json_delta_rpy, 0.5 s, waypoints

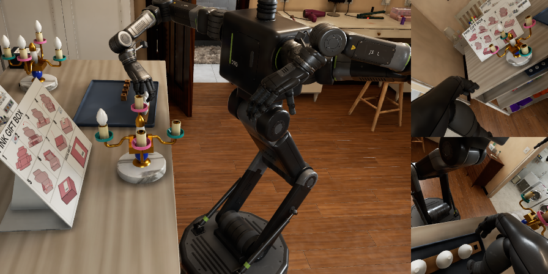R 298 -314 960, -1 0 -100, -28 96 1, 52, tips 15 13 124, 24 81 125, 6 81 126, -10 40 66, -22 39 60. L 235 340 1182, 1 0 -100, -94 34 -1, 96, tips 15 12 123, 21 -106 124, 4 -106 125, -13 -107 122, -28 -104 102. Base. Camera 888 991 1652, -48 -70 -52, -84 54 5

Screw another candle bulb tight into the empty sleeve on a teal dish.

{"right": {"position": {"x": -1.5, "y": -0.5, "z": -57.8}, "rotation": {"roll": -0.1, "pitch": -0.5, "yaw": 0.0}, "thumb": {"thumb_x": -0.5, "thumb_y": -0.2, "thumb_z": 0.0}, "index": {"index_x": 0.0, "index_y": 0.2, "index_z": 0.0}, "middle": {"middle_x": -0.1, "middle_y": 0.4, "middle_z": 0.0}, "ring": {"ring_x": 0.0, "ring_y": 0.0, "ring_z": 0.1}, "little": {"little_x": 0.2, "little_y": 0.0, "little_z": -0.6}}, "left": {"position": {"x": 0.3, "y": 0.3, "z": 1.5}}, "base": {"forward": -0.2, "left": -0.2, "turn_left": 0.0}}
